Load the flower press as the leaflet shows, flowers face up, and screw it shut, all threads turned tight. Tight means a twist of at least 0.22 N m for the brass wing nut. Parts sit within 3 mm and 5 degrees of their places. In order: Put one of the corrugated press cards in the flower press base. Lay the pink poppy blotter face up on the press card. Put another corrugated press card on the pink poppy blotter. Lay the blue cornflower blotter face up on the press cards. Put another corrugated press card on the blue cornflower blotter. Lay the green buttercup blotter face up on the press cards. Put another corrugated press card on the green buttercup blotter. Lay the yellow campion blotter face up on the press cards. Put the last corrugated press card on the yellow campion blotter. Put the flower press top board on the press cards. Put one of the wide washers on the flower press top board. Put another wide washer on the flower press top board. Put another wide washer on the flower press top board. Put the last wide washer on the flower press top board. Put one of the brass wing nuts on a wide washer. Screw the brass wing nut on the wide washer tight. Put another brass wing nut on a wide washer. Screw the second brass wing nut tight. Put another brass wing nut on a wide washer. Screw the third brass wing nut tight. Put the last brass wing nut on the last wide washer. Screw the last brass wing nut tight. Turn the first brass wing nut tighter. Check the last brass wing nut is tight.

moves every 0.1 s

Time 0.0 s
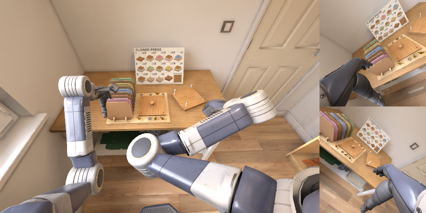C548 R549613336500600500490500599096t515488623i521606624m504606625r487607622l472604602e488588288 L434615360500600500511500401096t515512623i521394624m504394625r487393622l472396602e435620281 E494548

R501500499 L501499499
Lm500502500
Li498500500m500519499r500511501l500502501
R500499499 Li496500500m500544485r500542494l502524507
Li495500500m501556462r502564467l506554496
Lm502542456r503552448l507562468
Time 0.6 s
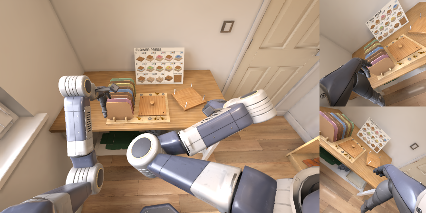C548 R549613336500600500490500599096t515488623i521606624m504606625r487607622l472604602e488588288 L434615360500600500511500401076t515512623i517395624m505447601r488449604l476436606e435620282 E494548

Li498500500m502519468r502524454l504539454
Lr501504475l502512462
Lm501502493
Lt500499500i499501500m500500495r500500496
L500504506500500505500t500491501i499509501l500500498
